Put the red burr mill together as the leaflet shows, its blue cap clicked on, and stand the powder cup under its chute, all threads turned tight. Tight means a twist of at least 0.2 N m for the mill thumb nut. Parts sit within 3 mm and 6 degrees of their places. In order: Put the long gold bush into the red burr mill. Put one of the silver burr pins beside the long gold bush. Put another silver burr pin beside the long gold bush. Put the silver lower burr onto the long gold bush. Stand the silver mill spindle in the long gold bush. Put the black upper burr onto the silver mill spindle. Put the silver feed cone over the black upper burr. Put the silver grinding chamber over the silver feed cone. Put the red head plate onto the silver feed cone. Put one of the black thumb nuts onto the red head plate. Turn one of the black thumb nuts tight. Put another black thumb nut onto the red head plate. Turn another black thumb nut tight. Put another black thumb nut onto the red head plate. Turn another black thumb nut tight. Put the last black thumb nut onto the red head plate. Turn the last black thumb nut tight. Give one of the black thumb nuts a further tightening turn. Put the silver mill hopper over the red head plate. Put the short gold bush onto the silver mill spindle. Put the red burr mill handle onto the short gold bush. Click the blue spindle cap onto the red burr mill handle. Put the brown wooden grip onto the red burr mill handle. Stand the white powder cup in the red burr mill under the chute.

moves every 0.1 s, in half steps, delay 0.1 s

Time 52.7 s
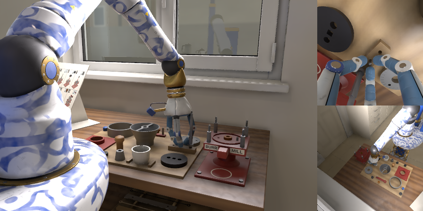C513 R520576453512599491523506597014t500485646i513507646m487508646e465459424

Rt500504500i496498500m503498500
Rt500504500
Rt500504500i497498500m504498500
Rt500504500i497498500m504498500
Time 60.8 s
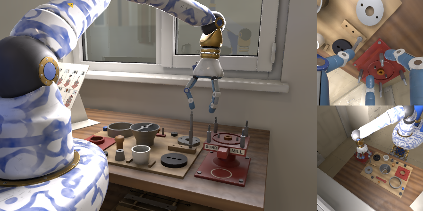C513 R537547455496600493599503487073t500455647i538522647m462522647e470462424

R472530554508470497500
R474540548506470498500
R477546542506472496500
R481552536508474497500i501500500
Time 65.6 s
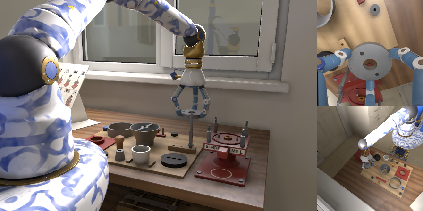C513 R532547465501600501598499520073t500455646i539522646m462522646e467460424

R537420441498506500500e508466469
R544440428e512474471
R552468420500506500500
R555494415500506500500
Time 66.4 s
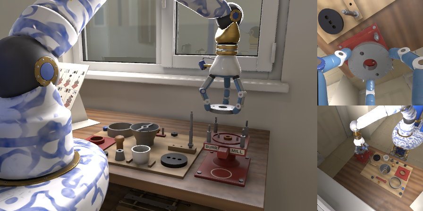C513 R551547436500600500599500513073t500455646i539522646m462522646e478455414

R514566477
R505548490
R500522496
hold
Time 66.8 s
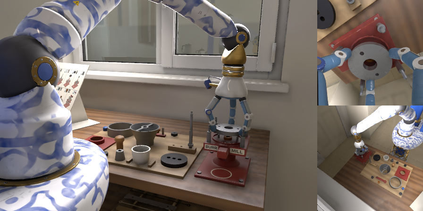C513 R553558433500600500599500512073t500455646i539522646m462522646e482459416

hold
R500496500
hold
R500500500
R500502500
R500504500
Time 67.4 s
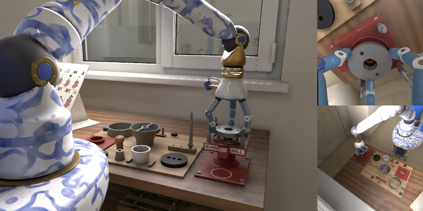C513 R553558433500600500599500512073t500455646i539522646m462522646e483459416

R500504500500500498500
R500504500i466478486m533479486
R498506500
R500506500
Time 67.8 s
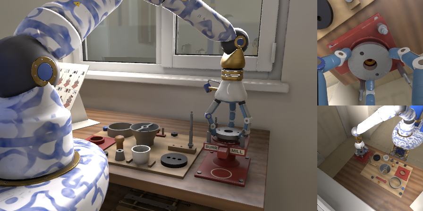C513 R553560433501600500599499512073t500455646i539522646m462522646e483460416

R500506500
R500508500
R500508500
hold
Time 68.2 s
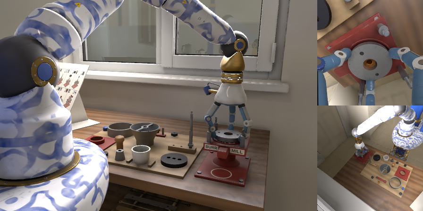C513 R553562433501600500599499512073t500455646i539522646m462522646e483461417

R498502498t500521495i473483491m526483491
Rt500507499i491494499m509494499
R500500500t500499500i500500501m499500500
Rt500499500i501500500m499501500
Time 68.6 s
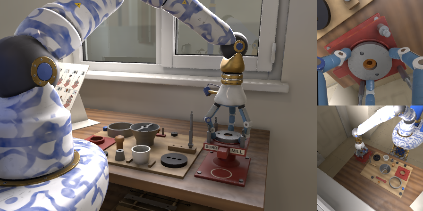C513 R553562433502600501599498512075t500454646i539522646m461522647e483461417

R500500500t500499500i502501500m499501500
Rt500499500i502501500m499501500
Rt500496500i504502500m496503500
Rt500495500i504503500m496503500
Rt500497500i503502500m497502500
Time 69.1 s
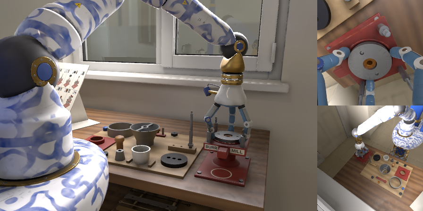C513 R553562433501600500599499512083t500450646i543524647m458525647e483461417

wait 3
R500500500
hold
hold
R500490500
R498480500
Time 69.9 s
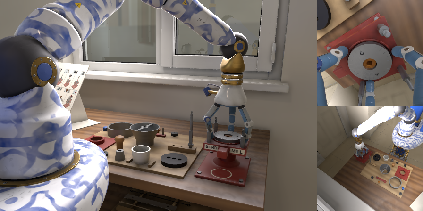C513 R553562433501600500599499512087t500448646i545526647m456526647e483460416

R494468502
R491460507t500503500i498499500m502498500e482484499
R483456511t500509500i493496500m507496500
R471454518t500512500i490494500m510494500
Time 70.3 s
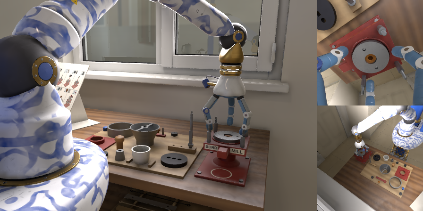C513 R551554434501600500599499512082t500451646i543525647m458524647e479457416

R464458523t500512500i490494500m510494500
R456462528t500512500i490494500m510494500
R454468530t500511500i489494500m510494500
R452474532500500502500t500511500i489494500m511494500
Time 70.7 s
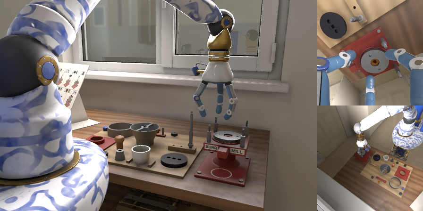C513 R542546440502600500599498512053t500467646i531518647m470517647e471451415

R450480532t500511500i489494500m511494500
R452484530t500511500i489494500m511494500
R456488528t500506498i491495497m509495497
R464494523t500501500i498499500m502499500
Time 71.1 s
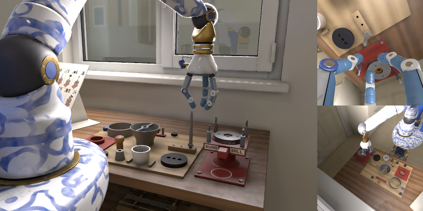C513 R532542446501600501599499512026t500479646i518511647m482511646e464448414

R475500516t500501500i498498499m502499499
R483504511t500510496i487492494m512493494
R491502507t500500501i499499501m500500501
Rt500501500i498499500m502499500
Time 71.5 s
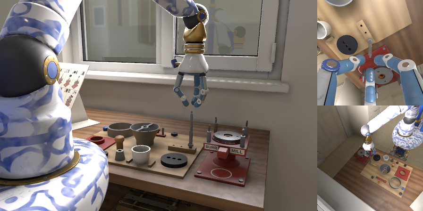C513 R528542449501600501599499512011t500485644i510506643m489507643e461448414

Rt500506498i493496496m508495496
Rt500499501i503502501m497501501
R500502500i505503502
R500514500
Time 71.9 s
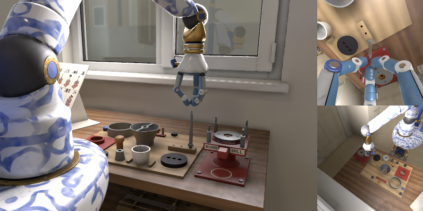C513 R528542449500600501599499512015t500483646i513507645m487507645e461448414

R502526500500498500500e501514514
R502536500m499501501
R500544500500498500500
R500546498
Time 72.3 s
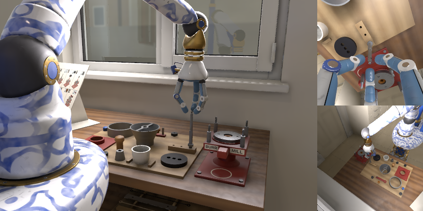C513 R528550449500600500599500513022t500481647i516509646m484509646e463451417

R500544500
R500540500
R500534498
R500524500
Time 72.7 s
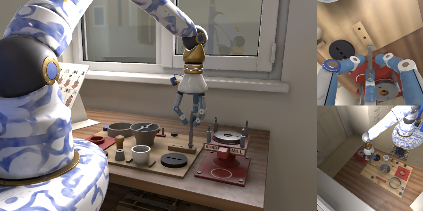C513 R528559449500600500599500513022t500481647i516509646m484509646e465454420

R500516500
R500508500
hold
hold
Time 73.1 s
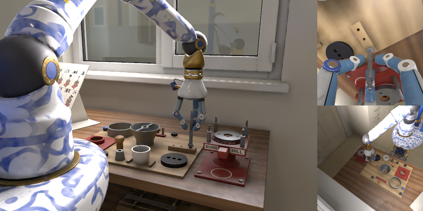C513 R528561449500600501599500514022t500481647i516509646m484509646e465455421

Rt500503500i498499500m502499500
Rt500505500i496498500m504498500
Rt500505500
Rt500505500i496498500m504498500
Rt500505500i496498500m504498500
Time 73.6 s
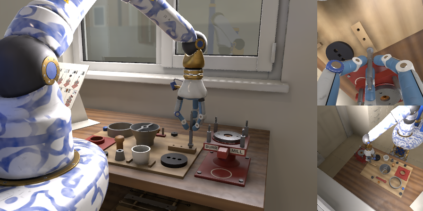C513 R528561449500600501599500514013t500486647i513508646m487507647e465455421

Rt500505500i496498500m504497500
Rt500505500i496498500m504497500
Rt500505500i496497500m505497500
Rt500504498i495497497m506497497
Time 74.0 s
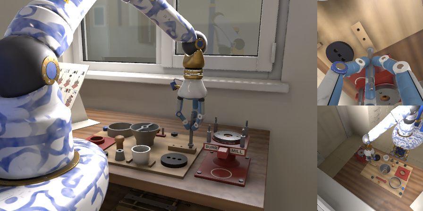C513 R528561449500600501599500514006t500491647i510506647m490506648e465455421

Rt500511493i486492491m515492490
Rt500517488i478487483m522487482
Rt500518488i477487482m523487481
Rm523487482
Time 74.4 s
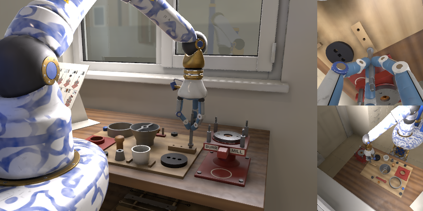C513 R528561449500600501599500514002t500492645i509505646m491505646e465455421

Rt500516490i478488484m522488484
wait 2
R500480500
R502460498
R511446491
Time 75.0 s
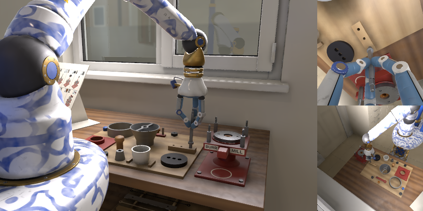C513 R528557449501600501599499513002t500492646i509505646m491505646e464453419

R525438484
R544434472
R557434463500502500500
R565442459
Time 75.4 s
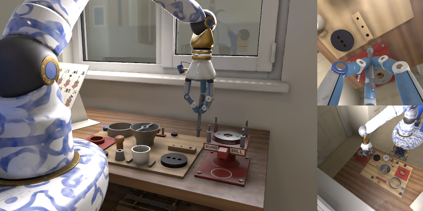C513 R536543444501600501599499513002t500492646i509505646m491505646e467449414

R567450457
R565466459e538510493
R557484463500502500500
R538506475
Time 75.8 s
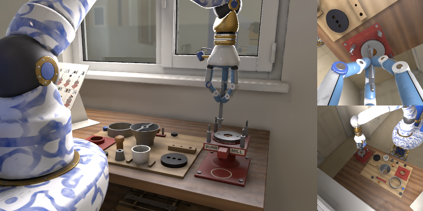C513 R551536434500600501599500512002t500492646i509505646m491505646e475451411

R521520486
R508516495i477489483m523488483
R502506498
hold
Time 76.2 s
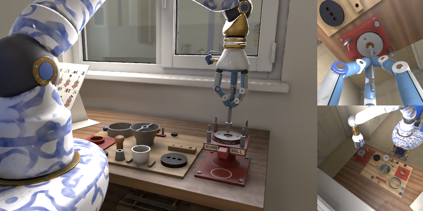C513 R553539433501600501599499512002t500492645i509505646m491505646e478452412

hold
R500500500
R498504500500502498500
R498508500
R498508500502502498500
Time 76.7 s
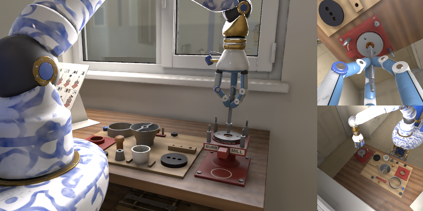C513 R553539433501600501599499511002t500492645i509505646m491505646e477452412

R498508498502502498500
R498508498
R498510500
R500510500
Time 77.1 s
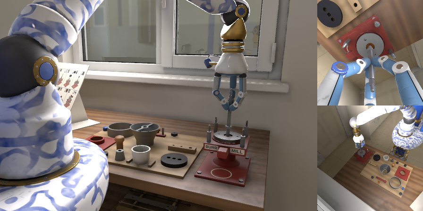C513 R552541433502600501599498510002t500492645i509505646m491505646e477452412

R500510500
R500510500
R500508500
R500508500m524489483
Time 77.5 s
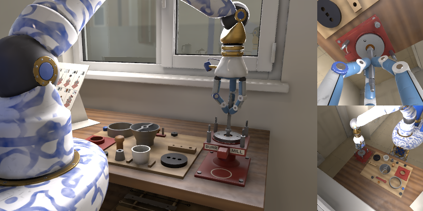C513 R552544433502600501599498510002t500492645i509505646m491505646e478453413

R500510500
R500510500
R500508500
R500508500
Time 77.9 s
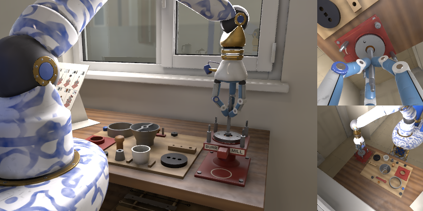C513 R553546433502600501599498510002t500492645i509505646m492505646e478454413

R500508500
R500506500
Rt500512493i482491488m518491488
Rt500504498i493497497m507497497
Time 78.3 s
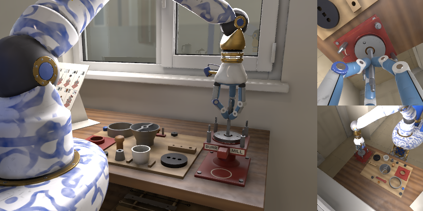C513 R553547433502600501599498510002t500492645i509505646m492505646e478454413

R500498500t500499500i501500500m499500500
Rt500499500i501501500m499501500
Rt500498500i501501500m499501500
Rt500498499i501501499m499501499
Rt500494500i505503500m496503500
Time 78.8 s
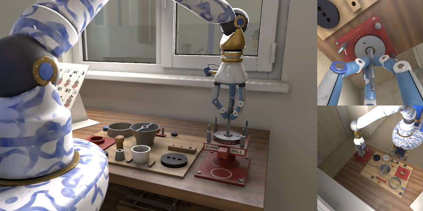C513 R553547433502600501599498510008t500490646i511506646m489506647e478454413

Rt500494500i505503500m495503500
Rt500495501i503502501
hold
Rt500498500
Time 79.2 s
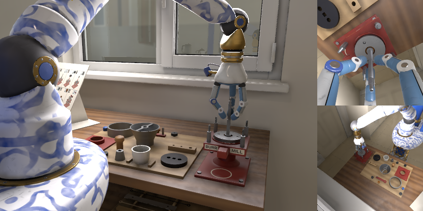C513 R553547433502600501599498510019t500483646i515509647m485509646e478454413

R498498498t500496500i502501500m498501500
R492484499t500491500i507504500m493504500
R480472500500496500500t500486501i512507500m488506500
R454478498500476500500t500483500i515509500m485508500
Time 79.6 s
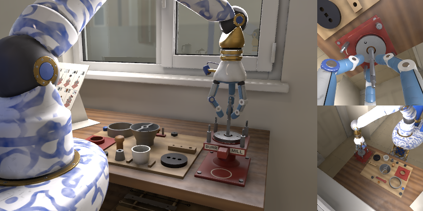C513 R549544433503600502599497513038t500472647i523513647m477513646e476452412

R427492496500454500500t500483500i517509500m484509500
R417506497500430500500t500482500i517510500m484510500
R417516497498414502500t500483500i516509500m484510500
R421528496496408502500e474474474
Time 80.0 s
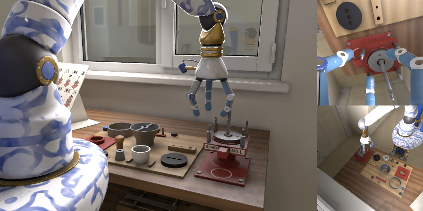C513 R534545432502600502583497556077t500453647i540523647m461523647e468442405

R425538496498406502500e480480479
R432548497498406502500
R440556497498406500500
R452566498498414500500
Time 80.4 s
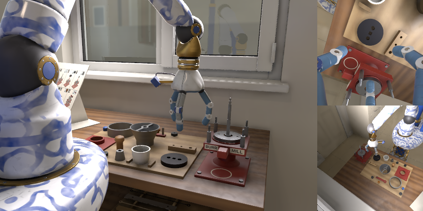C513 R519556431501600501526499597090t500447647i546526647m454527647e465439401

R462572497498424500500
R478564498500450500500
R492548499500478502500
R498528500
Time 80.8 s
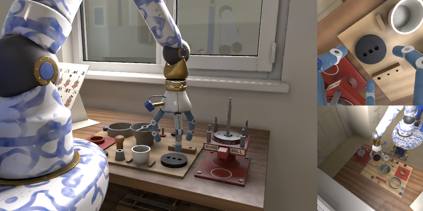C513 R514569431501600500487500599090t500447647i546526647m454527647e471443405

R500510500500500500500
hold
hold
R500514502
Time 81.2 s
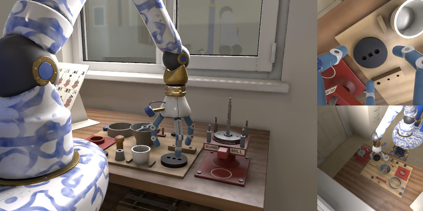C513 R514571431501600500487500599090t500447647i546526647m454527647e471444405

R500528502
R500536500
R500534500
R500528500
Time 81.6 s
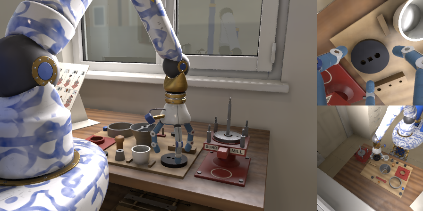C513 R514578431500600500487500599090t500447647i546526647m454527647e475448409

R500520500
R500510498
hold
R500500500
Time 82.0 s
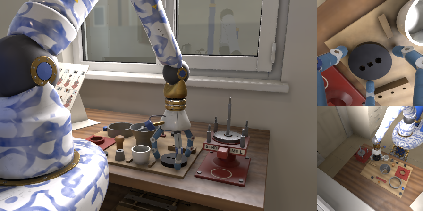C513 R514580431501600500487500599090t500447647i546526647m454527647e476449410

Rt500503500i498499500m502498500
Rt500508500i493496500m507495500
Rt500512500i490494500m510494500
Rt500507500i494497500m506497500
Rt500508499i490494498m510494498
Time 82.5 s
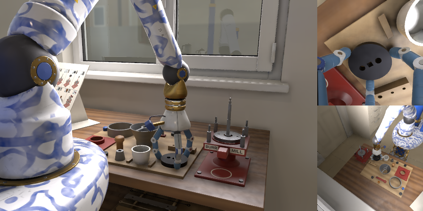C513 R514580431501600500487500599075t500455647i539523647m461523646e476449410

Rt500519495i476486493m524486493
Rt500529491i464479485m536479485
Rt500529491
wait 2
R500476500
R502452500
R506424500
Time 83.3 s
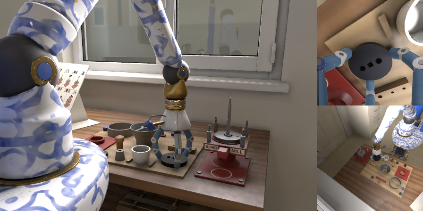C513 R514577431501600500487500599073t500456646i539523646m461523646e474447408

R510404501e459458463
R518394503e461460459
R526394502500500500500e473468458
R538398501
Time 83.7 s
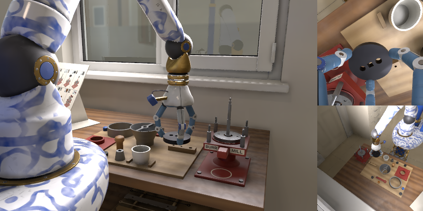C513 R518555431501600501487499599073t500456646i539523646m461523646e466438398

R548402502
R558408503
R568414503
R579426504
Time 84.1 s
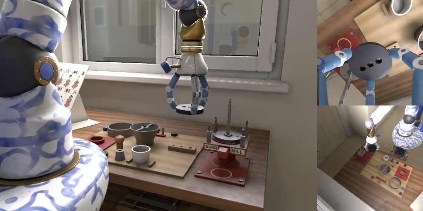C513 R528537432501600501487499599073t500456646i539523646m461523646e467436394

R587438505
R591462505
R585486503
R562510503
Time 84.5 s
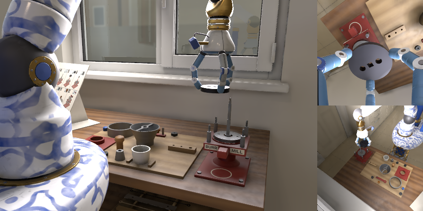C513 R546526432500600500487500599073t500456646i539523646m461523646e478442398

R536524501
R512518501
hold
R498498500
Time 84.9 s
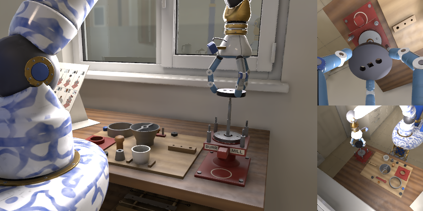C513 R553530433500600500487500599073t500456646i539523646m461523646e482445400

hold
hold
R500500498
R500502498
R500502498
